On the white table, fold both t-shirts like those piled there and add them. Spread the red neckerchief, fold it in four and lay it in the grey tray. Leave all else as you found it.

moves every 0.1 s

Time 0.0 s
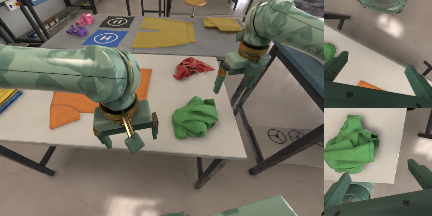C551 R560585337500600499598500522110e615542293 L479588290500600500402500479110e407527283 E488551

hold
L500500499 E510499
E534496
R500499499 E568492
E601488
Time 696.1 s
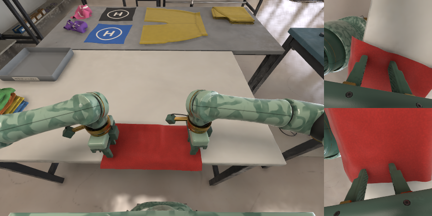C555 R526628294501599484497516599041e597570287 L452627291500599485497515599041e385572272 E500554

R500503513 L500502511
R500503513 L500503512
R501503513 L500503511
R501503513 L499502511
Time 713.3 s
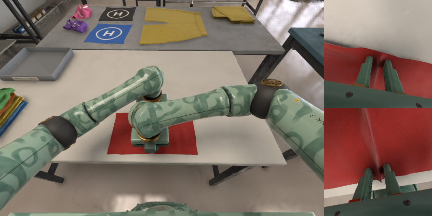C555 R490629292500600500600500502023e561564300 L490628326500600500600500501023e430585288 E500554

R500503500500501500494 L499503499499500500494
hold
R500503500500500500494 L499503500500500500494
hold
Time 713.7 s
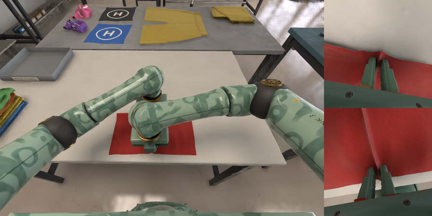C555 R490629292500600500600500502012e561564300 L490628326500600500600500501012e430585288 E500554

R500503499500500500496 L499503499500500500496
hold
R501503500500500500495 L500503500499500500495
hold
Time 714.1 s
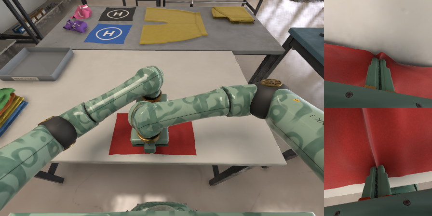C555 R490629292500600500600500502002e561564300 L490628326501600500600499501002e430585288 E500554

hold
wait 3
R500499500 L499499500
R500494500 L499495500500500501500
R500490500 L500490501
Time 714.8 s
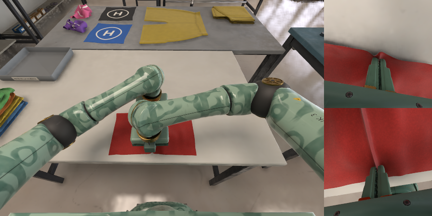C555 R490627292500600500600500502002e561564300 L490627326500600500600500501002e430584288 E500554

R500487500 L500486501
R501486501 L500485501
R500486501 L500485501
R500486501 L500485501
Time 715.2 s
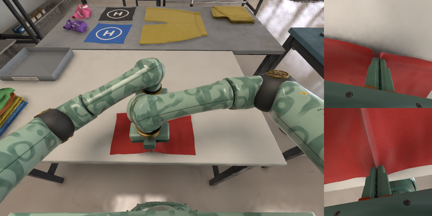C555 R490622293500600500600500502002e561559301 L490621326500600500600500501002e429580290 E500554

R500485500 L500486501
R500485500499501500500 L500486501
R500487501 L500487501
R500489501 L500488501
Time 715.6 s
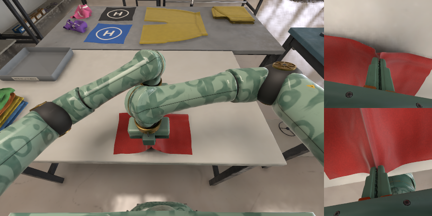C555 R490616294500600500600500501002e561555303 L490616327500600500600500501002e428576293 E500554

R500490500 L500489501500499500500
R500493500500500499500
hold
hold
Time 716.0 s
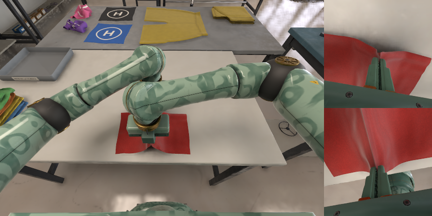C555 R490614294500600500600500501002e561552303 L490613327500600500600500502002e428574294 E500554

hold
hold
R501494499 L500492499
R501487499 L500486499
R501483499e502491501 L500482500501501500500e499490505
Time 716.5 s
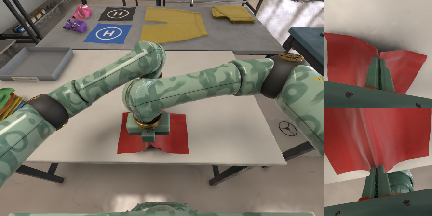C555 R490610294500600500600500501002e561550304 L490610327500600500600500502002e427572295 E500554

R500482499 L500483499e500490504
R500482498 L501482499e499488506
R500481498500499500500 L500481499
R501481499 L500480500
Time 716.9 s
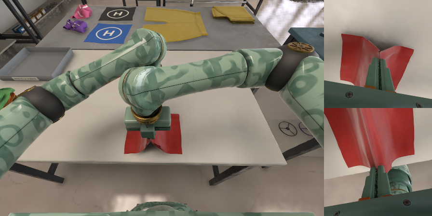C555 R490604293500600500600500501002e561545304 L490603327500600501600500501002e427567297 E500554

R501480499 L500479500
R501480499500499500500 L500480499
R501479499500498500500 L499479499500498499500
R502478500500495500500 L498477500500495499500
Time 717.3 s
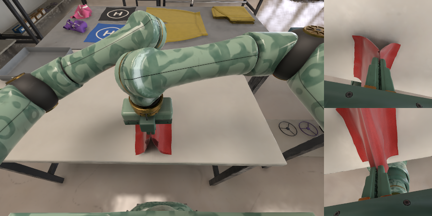C555 R491594293500600500600500504002e562538305 L490593327500600501600500503002e426560300 E500554

R504477500500492500500 L498476500500492500500
R506476501500491500500e506488499 L497475501500491500500
R508476502500491500500 L496475501500490500500
R509478502500490500500 L495476501500490500500
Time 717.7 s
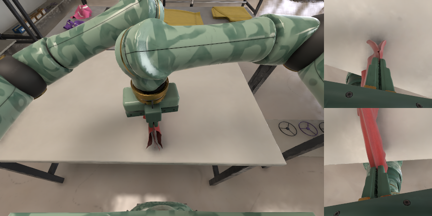C555 R493584295499600500599501517002e565533305 L488584328500600501599500516002e424550302 E500554

R509480502500490499500 L494478500500490500500
R509482502500489499500 L495481499500489500500e495484501
R508485502500488500500 L495484498500488500500
R509486503500487500500 L495486498500487500500
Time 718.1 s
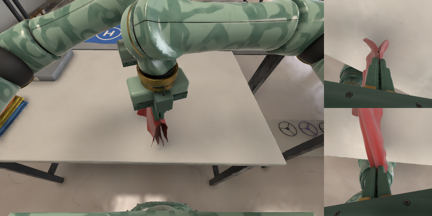C555 R497578296499600501595500531002e568529304 L486577327500600501595500530002e421543303 E500554

R509487504500487499500 L495487498500486500500
R509488504500486499500 L495488497499486500500
R509489505500486500500e508502499 L495488497499486500500
R510490506500486500500e508504499 L495489497500486500500
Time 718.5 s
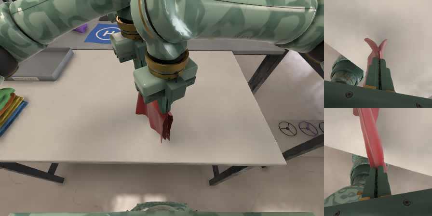C555 R501572298499600500586501551002e572528303 L484571326500600500586500551002e419536302 E500554

R510491507500486499500e508502499 L495490497500486500500
R509491507500486499500e507500499 L495490496500486500500
R508491506500487500500e507501499 L495491496500486500500
R509491506500487500500e507502499 L496492497500487500500
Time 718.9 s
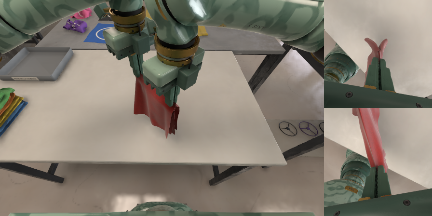C555 R504569300499600500576501565002e575528303 L482568325500600501576499566002e416530301 E500554

R509491507500486500500 L497491497500487500500
R508492507500486499500 L497492496500486500500
R507492506500487499500 L497492496500486500500
R506492506501487500500 L497492497500487500500
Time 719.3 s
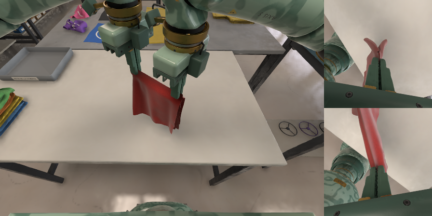C555 R508565304500600500559500581002e578528302 L481564324500600501559499581002e414525300 E500554

R506493506501487500500 L498492496499487500500
R506494506500487499500 L498492496500487500500
R506493506500487499500e504494498 L498493496500488500500
R505493507500488500500e504494498 L498493495500488500500
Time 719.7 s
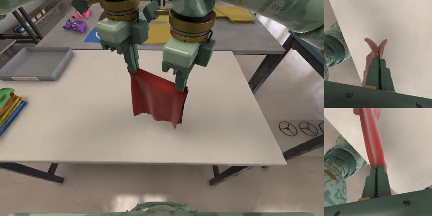C555 R510563306500600500545500589002e579528302 L480562322500600501545499589002e413521299 E500554

R505493507500488500500e503493498 L499493494500488500500
R505494507500488499500e504492498 L499494494500488501500
R504494507500489499500e504493498 L499494495500488501500
R504495506500489500500 L500494494500489500500
